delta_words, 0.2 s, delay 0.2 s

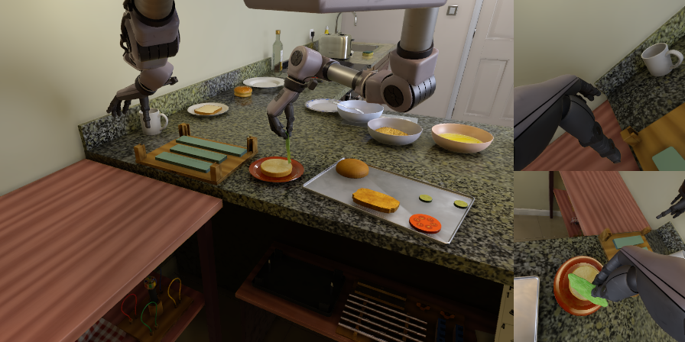R 87 397 989, 25 97 4, -95 25 -16, 0, tips 14 40 126, 21 52 126, 5 52 126, -11 47 122, -28 49 109. L -404 367 1066, -21 97 8, 84 22 -49, 96, tips 15 12 123, 26 -105 124, 5 -106 125, -16 -106 122, -40 -102 103. Base. Camera 530, 0 47 88, 100 1 0

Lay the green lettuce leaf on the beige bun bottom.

R right 1 tipright 1t501509497i499493497m500496498r499500500l500500500 L right 0
